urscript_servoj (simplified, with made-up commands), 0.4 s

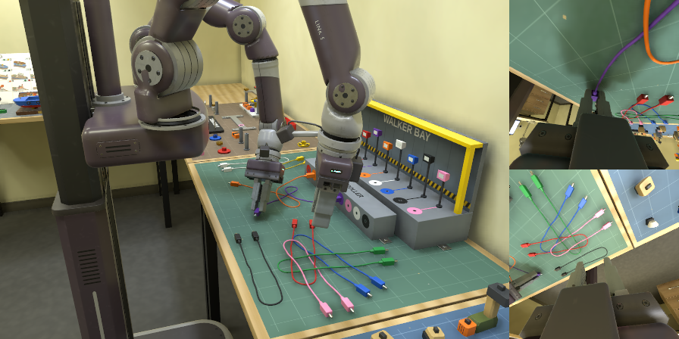R joints 43 24 28 106 0 31 -20, 289 -402 184, -12 11 -99, -39 -92 -5, 36. L joints -27 42 60 71 71 36 12, 277 -64 30, -33 -46 -83, 81 -59 1, 12. Torso joints 783. Base. Camera -3 -980 531, 26 89 -38, 96 -28 -1
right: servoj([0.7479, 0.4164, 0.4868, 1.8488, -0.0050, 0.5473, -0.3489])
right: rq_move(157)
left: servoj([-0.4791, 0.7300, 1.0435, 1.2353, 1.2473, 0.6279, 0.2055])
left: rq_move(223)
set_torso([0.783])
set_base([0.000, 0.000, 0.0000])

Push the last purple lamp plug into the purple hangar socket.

right: servoj([0.7473, 0.4168, 0.4866, 1.8484, -0.0053, 0.5474, -0.3480])
left: servoj([-0.6216, 0.3221, 1.0826, 1.5673, 1.2462, 0.2833, 0.2422])
left: rq_move(255)
